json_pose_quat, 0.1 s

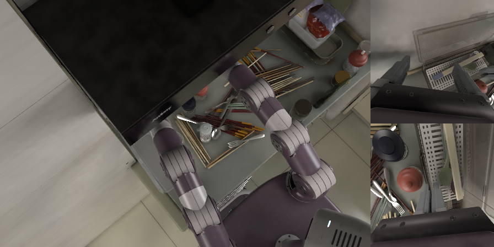R 659 -203 139, 19 8 -98, 98 1 19, 7. L 725 -16 215, 64 -36 -68, -49 -87 0, 94. Base. Camera 131 207 1579, 26 -16 -95, -63 -77 -4
{"right": {"position": [0.659, -0.203, 0.139], "rotation": [0.040, 0.697, 0.710, 0.092], "gripper": 0.007}, "left": {"position": [0.725, -0.016, 0.215], "rotation": [0.102, 0.886, -0.234, 0.388], "gripper": 0.094}, "base": [0.000, 0.000, 0.000]}

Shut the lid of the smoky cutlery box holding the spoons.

{"right": {"position": [0.659, -0.203, 0.140], "rotation": [0.039, 0.697, 0.710, 0.095], "gripper": 0.000}, "left": {"position": [0.737, -0.027, 0.203], "rotation": [0.102, 0.885, -0.233, 0.391]}}
